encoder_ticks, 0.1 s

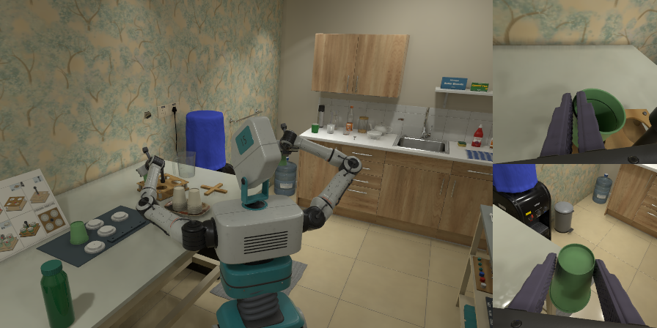R joints 144 54 -103 109 -102 87 66, 537 -304 1338, 80 -22 -57, -26 -97 0, 52. L joints 88 32 -60 52 -145 58 58, 819 403 1212, 86 27 -44, 43 -84 33, 7. Torso joints 396. Base. Camera -1096 407 1920, 90 -28 -34, -30 -95 2
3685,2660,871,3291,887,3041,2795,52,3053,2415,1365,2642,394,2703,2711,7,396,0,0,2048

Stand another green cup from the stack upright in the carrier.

3685,2660,871,3290,887,3041,2794,51,3055,2404,1364,2623,393,2694,2708,0,396,0,0,2048
